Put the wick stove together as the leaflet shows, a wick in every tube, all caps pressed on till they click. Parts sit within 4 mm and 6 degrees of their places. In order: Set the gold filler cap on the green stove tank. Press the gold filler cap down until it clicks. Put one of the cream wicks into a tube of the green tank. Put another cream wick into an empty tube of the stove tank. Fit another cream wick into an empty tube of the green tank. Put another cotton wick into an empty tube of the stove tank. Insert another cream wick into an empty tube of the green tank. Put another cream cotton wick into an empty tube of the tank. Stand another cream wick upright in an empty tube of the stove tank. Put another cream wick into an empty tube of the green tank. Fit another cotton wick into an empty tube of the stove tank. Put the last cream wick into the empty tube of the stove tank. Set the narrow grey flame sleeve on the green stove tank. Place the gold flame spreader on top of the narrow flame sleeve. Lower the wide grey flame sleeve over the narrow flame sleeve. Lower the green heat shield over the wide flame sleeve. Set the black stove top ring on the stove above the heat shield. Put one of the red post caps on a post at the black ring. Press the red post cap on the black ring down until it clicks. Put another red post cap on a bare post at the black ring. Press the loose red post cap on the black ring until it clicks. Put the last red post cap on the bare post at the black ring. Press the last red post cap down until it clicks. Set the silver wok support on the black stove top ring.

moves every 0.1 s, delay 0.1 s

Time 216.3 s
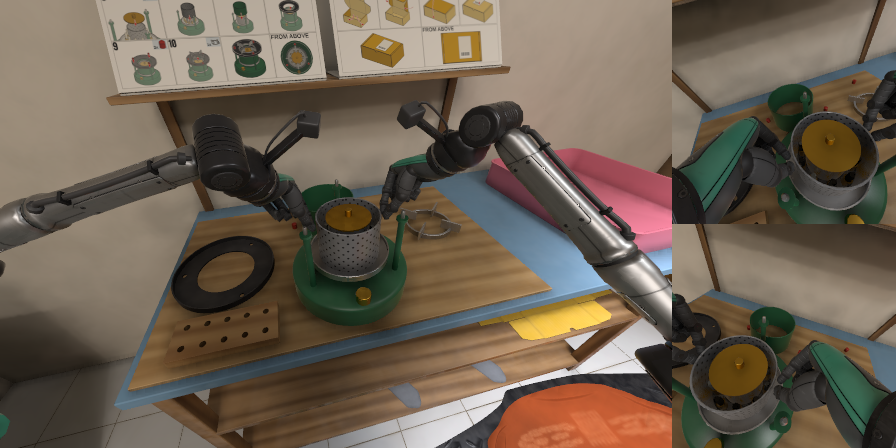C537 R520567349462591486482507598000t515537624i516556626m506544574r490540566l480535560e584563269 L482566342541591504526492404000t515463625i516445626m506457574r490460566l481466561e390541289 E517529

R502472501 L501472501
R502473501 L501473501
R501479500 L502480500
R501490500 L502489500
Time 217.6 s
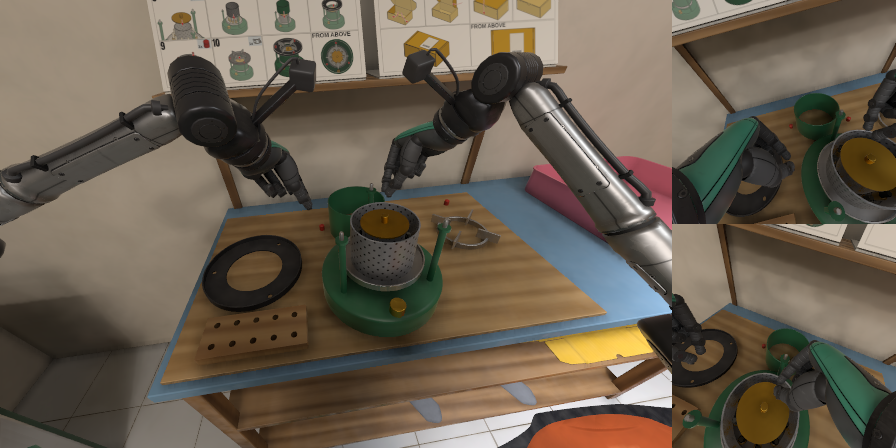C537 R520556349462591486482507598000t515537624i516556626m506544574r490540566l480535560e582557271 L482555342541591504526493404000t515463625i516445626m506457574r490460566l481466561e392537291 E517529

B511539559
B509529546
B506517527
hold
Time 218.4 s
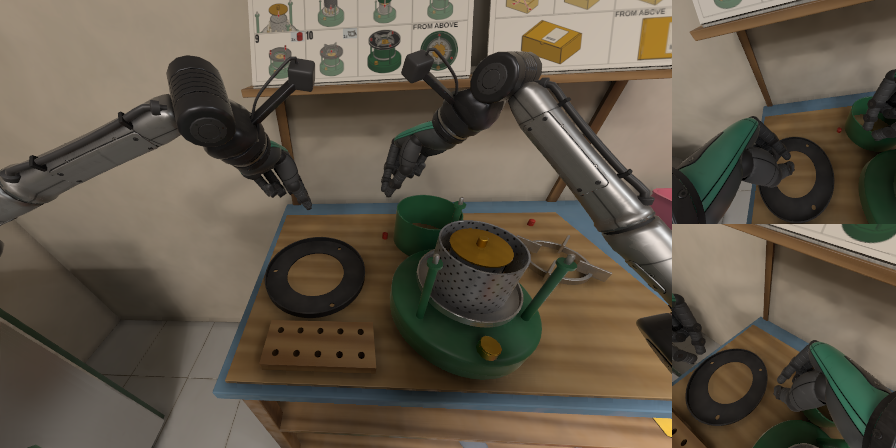C537 R520556349462591486482507598000t515537624i516556626m506544574r490540566l480535560e581557272 L482555342541591504526493404000t515463625i516445626m506457574r490460566l481466561e391537291 E517529

hold
hold
hold
hold
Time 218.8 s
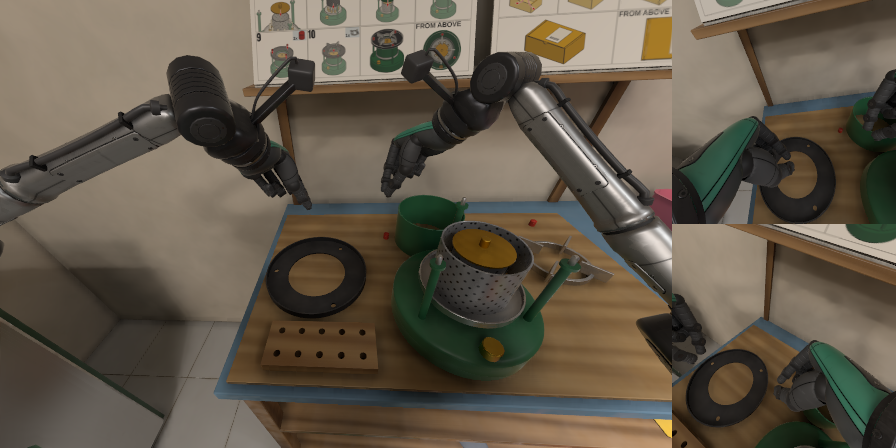C537 R520556349462591486482507598000t515537624i516556626m506544574r490540566l480535560e581557272 L482555342541591504526492404000t515463625i516445626m506457574r490460566l481466561e391537291 E517529

hold
R504495502 L503495503
R511493505500501500500 L509492507500501500500
R526499511501502500500 L521499515501502500500
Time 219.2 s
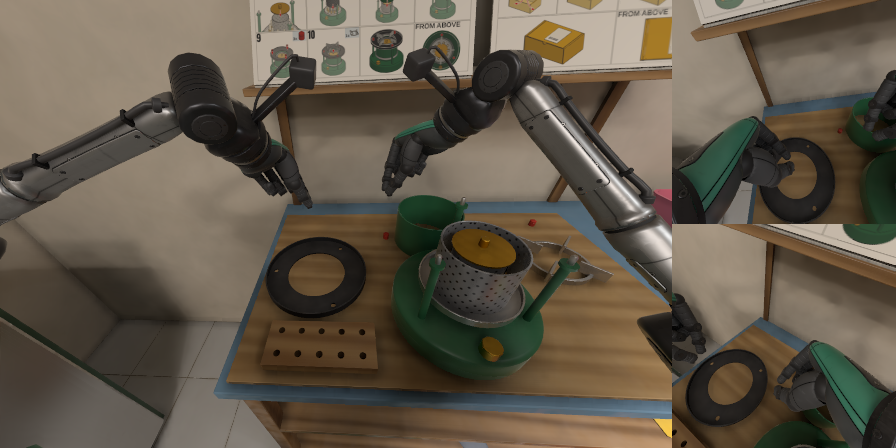C537 R522555350462591486482507598000t515537624i516556626m506544574r490540566l480535560e582556272 L484554343541591504526492404000t515463625i516445626m506457574r490460566l481466561e393537292 E517529

R539511516501504500500 L531511523501504500500
R547520519501506500500 L538520528501506500500
R548523520501507500500 L540523530502506500500
R548523520502507500500 L540523530503507500500
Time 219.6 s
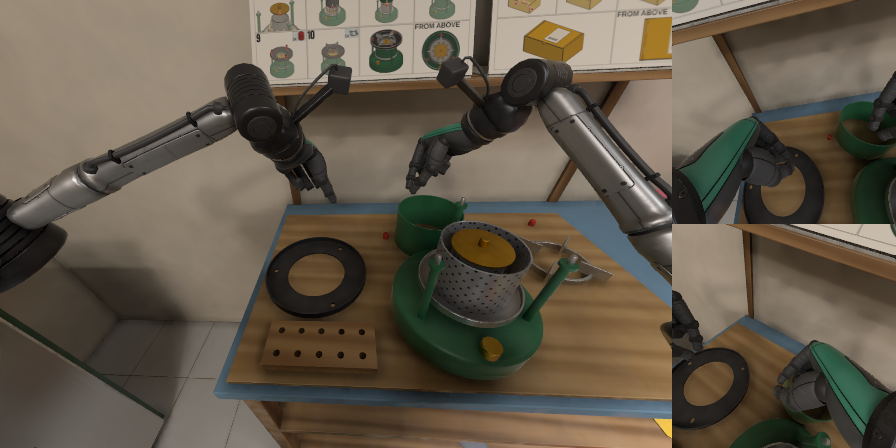C537 R538561357461592490489506599000t515537624i516556626m506544574r490540566l480535560e586557269 L497560353541591502519493402000t515463625i516445626m506457574r490460566l481466561e404540301 E517529

R547521520502507500500 L540523530503507500500e532508518
R547522520502507500500 L540523529502507500500e532507516
R547523520502508500500 L540523530503507499500e534507515
R547524520502508500500 L540524530503507499500
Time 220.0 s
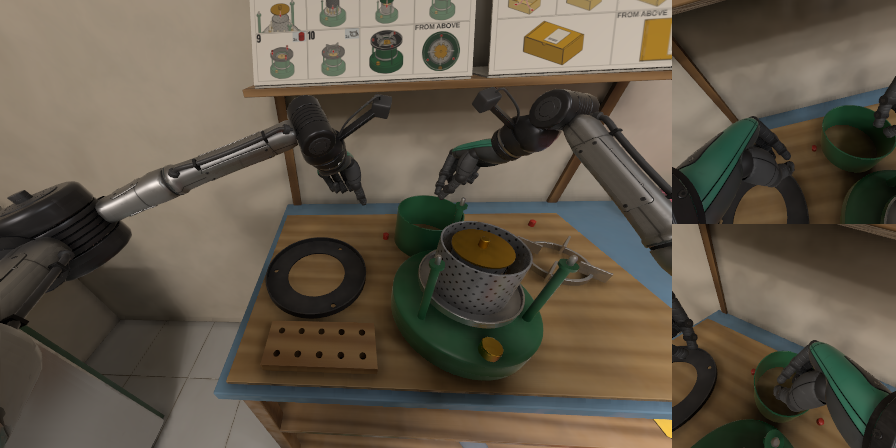C537 R557570366460592496498504600000t515537624i516556626m506544574r490540566l480535560e589559267 L513569365541591500509496400000t515463625i516445626m506457574r490460566l481466561e418543308 E517529

R547523520502507500500 L539524530503507500500
R544522519502506500500 L537523528502506500500
R539523516502505499500 L532523524502504500500
R526521511 L521520516501502499500
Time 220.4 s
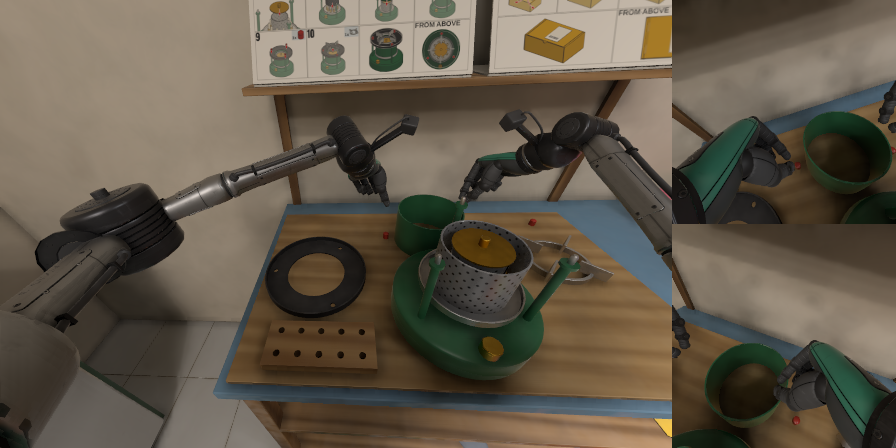C537 R574580373460592501507502600000t515537624i516556626m506544574r490540566l480535560e589557267 L528578376540592498501498400000t515463625i516445626m506457574r490460566l481466561e433547312 E517529

R513517505 L510517508
R503509501 L502511503501500499500
R500504500
hold
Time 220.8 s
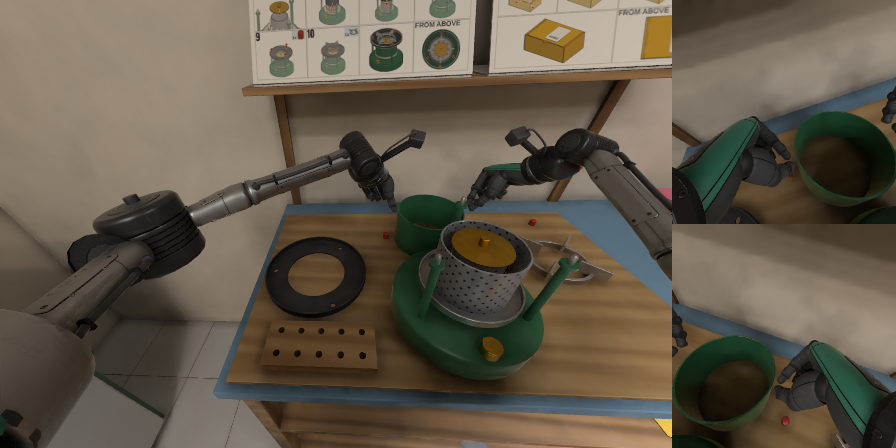C537 R578584375460592502507501600000t515537624i516556626m506544574r490540566l480535560e588557268 L530583378541591499500499400000t515463625i516445626m506457574r490460566l481466561e436549312 E517529

hold
L500500500
hold
hold
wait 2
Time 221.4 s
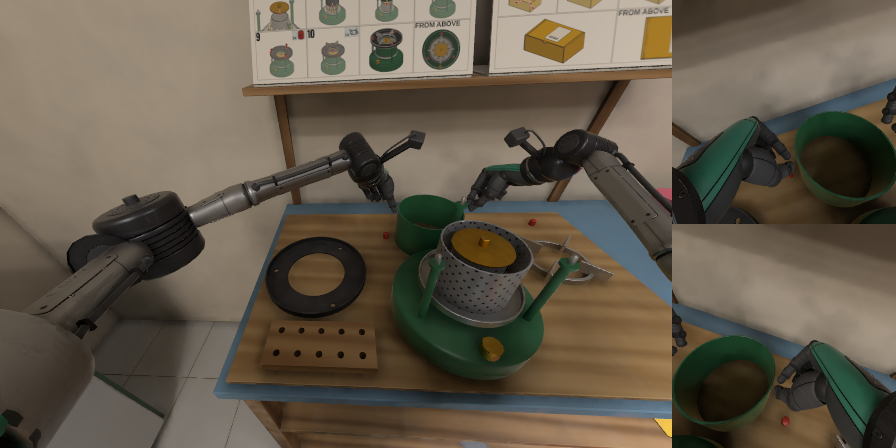C537 R578585375460592502507501600000t515537624i516556626m506544574r490540566l480535560e588558268 L530583378541591499500499400000t515463625i516445626m506457574r490460566l481466561e435549312 E517529

R498499499 L499499499
hold
L499499499
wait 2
R501508500 L501508500
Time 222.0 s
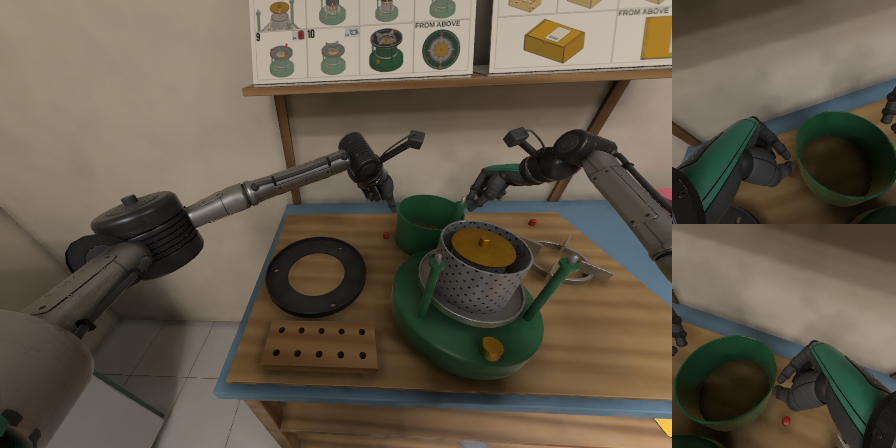C537 R577585375460592502507501600000t515537624i516556626m506544574r490540566l480535560e588558267 L530583378541591499500499400000t515463625i516445626m506457574r490460566l481466561e435549312 E517529

R501515500501501501500 L502515500
R500518500 L503518500
R498513500 L504514500e503502500
R495508500 L506507499
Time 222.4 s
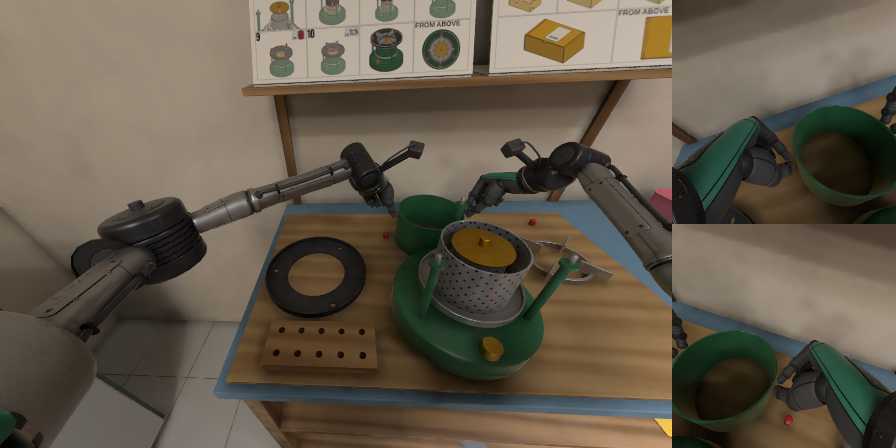C537 R577590375460591503508501600000t515537624i516556626m506544574r490540566l480535560e588561266 L531589378541591499500499400000t515463625i516445626m506457574r490460566l481466561e436551312 E517529

R492503500 L507502499
R493499500 L506500499
R495498500 L503499500
R495491500 L503492499
